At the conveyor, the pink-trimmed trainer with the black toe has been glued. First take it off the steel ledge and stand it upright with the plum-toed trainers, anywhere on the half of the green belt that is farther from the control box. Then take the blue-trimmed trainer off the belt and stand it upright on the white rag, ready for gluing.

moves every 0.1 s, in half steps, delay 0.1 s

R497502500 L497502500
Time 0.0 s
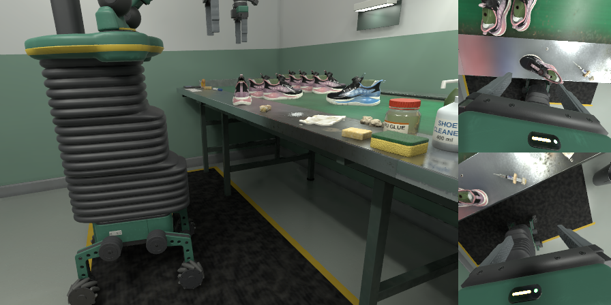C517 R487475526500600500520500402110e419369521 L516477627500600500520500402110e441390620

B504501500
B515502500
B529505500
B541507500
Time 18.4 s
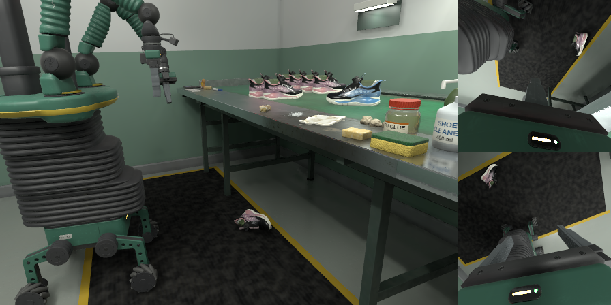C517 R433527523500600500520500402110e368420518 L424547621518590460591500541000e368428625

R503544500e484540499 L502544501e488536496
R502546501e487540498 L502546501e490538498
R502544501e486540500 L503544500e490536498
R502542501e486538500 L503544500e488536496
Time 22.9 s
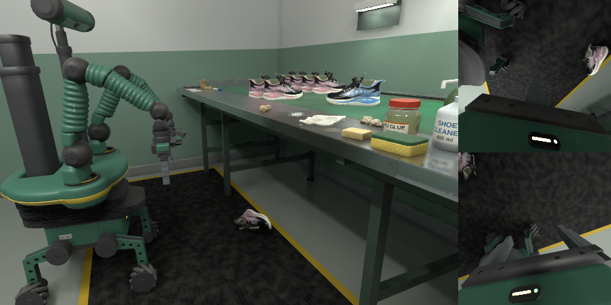C517 R433610523500600500520500402110e368503518 L424631621518590460591500541000e368511625

R502544501e488540499 L502542501e490538498
R502544501e488540499 L502544501e491538499
R501544498e488540499 L500544500e491538499
R500544500e488540499 L501546498e492538497
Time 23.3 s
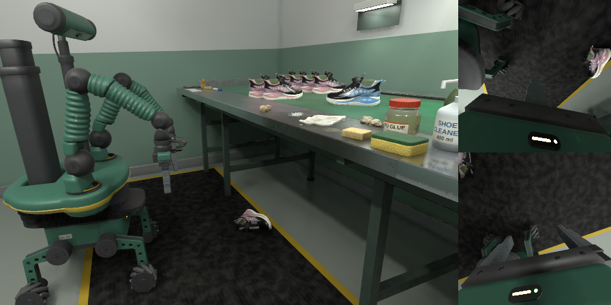C517 R433619523500600500520500402110e368512518 L424639621518590460591500541000e368520625

R502546501e488540499 L502546501e492538497
R502546501e491540499 L502546501e492538497
R502544501e490540498 L502544501e491538499
R501544498e488540499 L501546498e491538499
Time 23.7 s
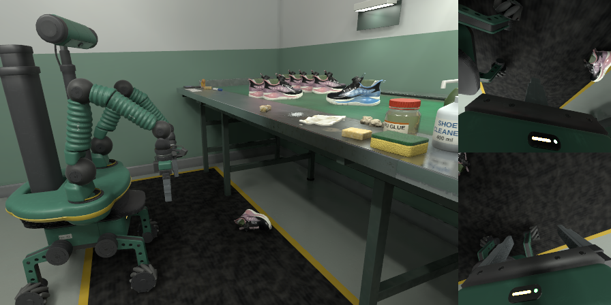C517 R433628523500600500520500402110e368521518 L424648621518590460591500541000e368529625

R501546498e490542500 L500546500e491538499
R502544501e488542499 L500544500e491538496
R502544501e490542498 L502544501e492538497
R502546501e491540499 L502546501e494538498
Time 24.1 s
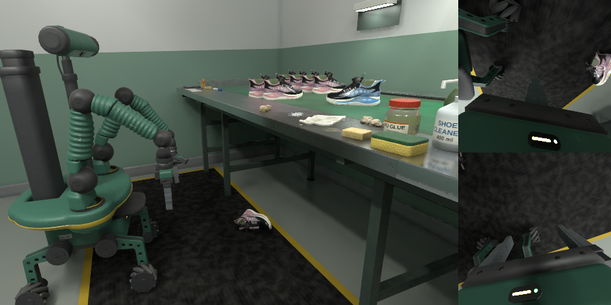C517 R433637523500600500520500402110e368530518 L424657621518590460591500541000e368538625

R500544500e490540500 L502544501e491536499
R500536500e486540500 L500536500e486534495
R500526500e484534499 L500526500e485528494
R502518501e487520498 L500518500e488516496
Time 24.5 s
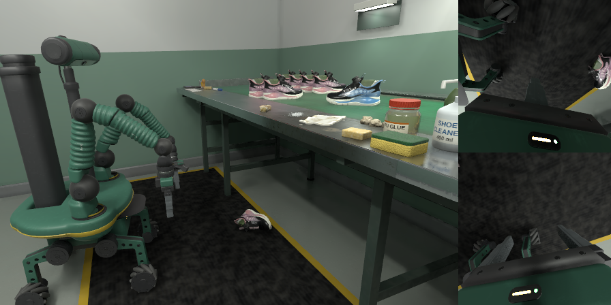C517 R433645523500600500520500402110e367539518 L424666621518590460591500541000e367546625

hold
hold
hold
B501498500
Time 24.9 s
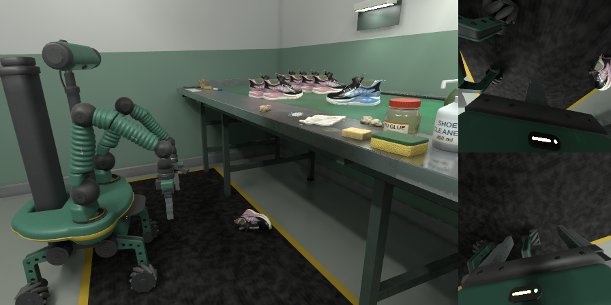C517 R433647523500600500520500402110e367542518 L424667621518590460591500541000e366549625

B505494500
B511488500
B518482500
B524477500
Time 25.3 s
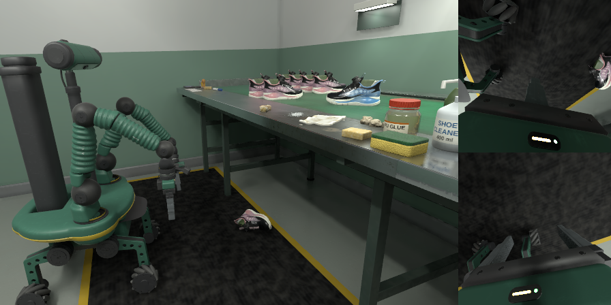C517 R435647522500600500520500402110e370542516 L425667620518590460591500541000e369549623

B529472500
L503504500 B533467500
B537462500
B542459500
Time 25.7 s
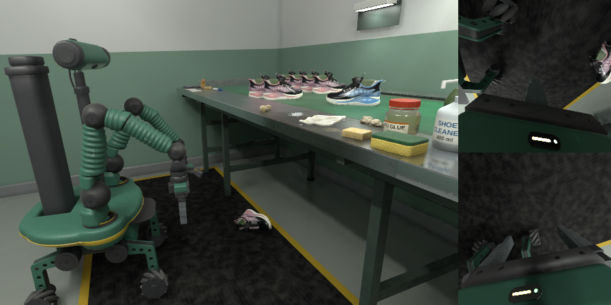C517 R450647512500600500520500402110e384542507 L441667610518590460591500541000e384549613

B545456500
B547453500
B550452499
B550452500
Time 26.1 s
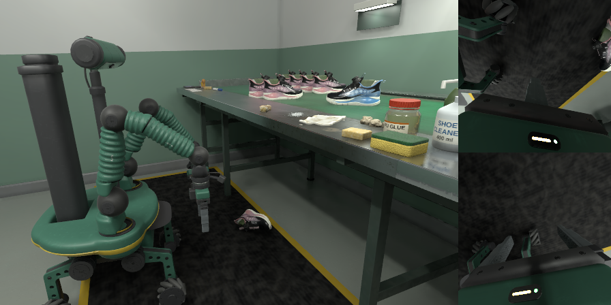C517 R473647497500600500520500402110e406542492 L464667595518590460591500541000e406549598

B549452500
B548452500
B548453500
B545455500
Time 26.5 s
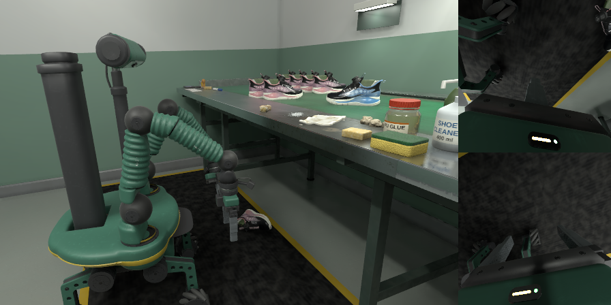C517 R499647481500600500520500402110e431541475 L489668579518590460591501541000e432549582

B541458500
B537462500
B533466500
B529471500
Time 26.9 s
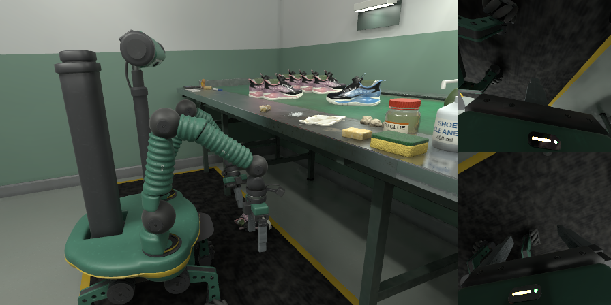C517 R521647466500600500520500402110e453541461 L511668564517590460591501541000e453549567

B524477500
B518482500
B512488500
B506494500
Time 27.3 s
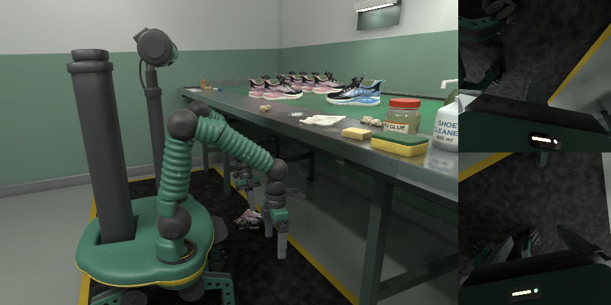C517 R534647458500600500520500402110e466541453 L524668556517590460591501541000e466549559

hold
hold
hold
hold
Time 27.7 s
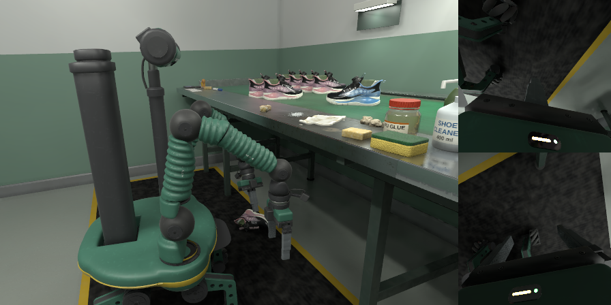C517 R536647457500600500520500402110e468541451 L526668554518590460591501541000e468549558

L499504504500500500540
L504518525503498500540
L509536550507496500540
L513552575516490499540
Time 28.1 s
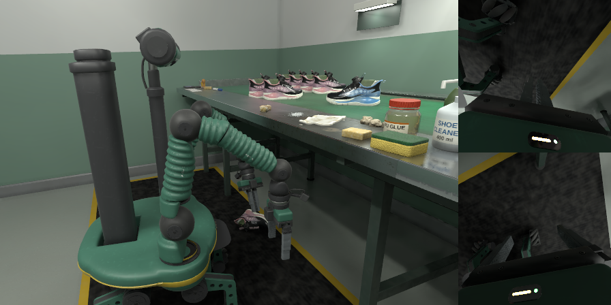C517 R536647457500600500520500402110e468541451 L527669556518590461591500542018e469549559

L516560592524486497540
L517564598528484498540
L518566600528484498540
L516566602528484498535
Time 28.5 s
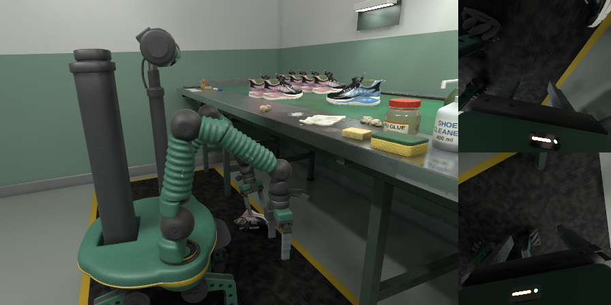C517 R536647457500600500520500402110e468541451 L530681574521595475587493549075e477555563

L518564603529484501500
L518562603530482502500
L516560602530482502500
L515554601529484501500
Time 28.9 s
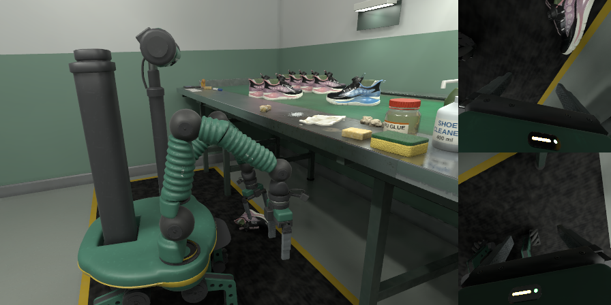C517 R536647457500600500520500402110e468541451 L534694595522597497581483556110e486564568

L515550596526486501500
L515542586523486502500
L513534575522488501500
L510524563517492500500
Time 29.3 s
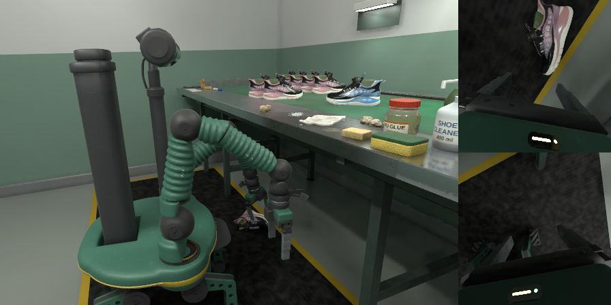C517 R536647457500600500520500402110e468541451 L537705615520597516576474560110e496575570

L509518550510496500500
L506512536506496499500
L506510523503498500500
L504506512
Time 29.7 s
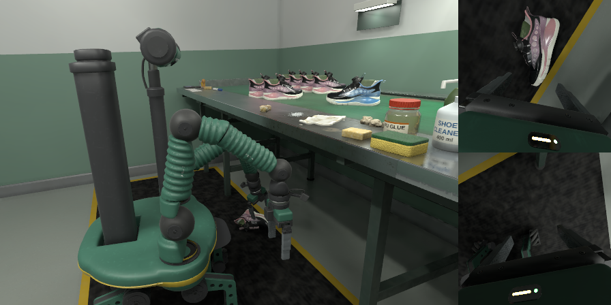C517 R536647457500600500520500402110e468541451 L539709626519595524573470561110e499582571

hold
hold
hold
L505520506500500503500
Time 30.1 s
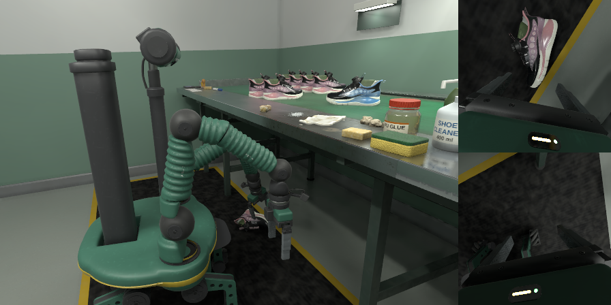C517 R536647457500600500520500402110e468541451 L540709628519595525573470561110e500583572

L512542514500500507500
L517566521498500510500
L519576525498500510500
L516578523
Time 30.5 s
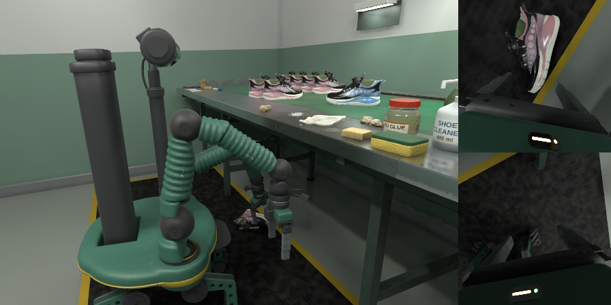C517 R536647457500600500520500402110e468541451 L542717630514596524574473562110e505593571

L512570518
L508558516
L506546512
L504534508
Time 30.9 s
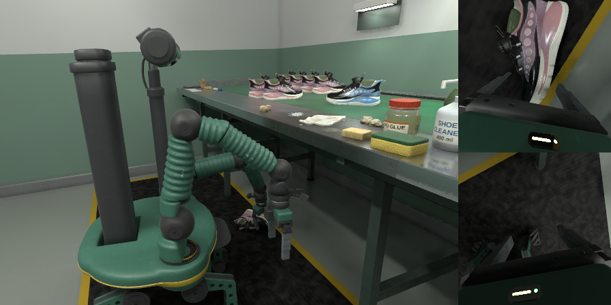C517 R536647457500600500520500402110e468541451 L545733635511597523575476562110e508609574

L503524507
L502512504
hold
hold
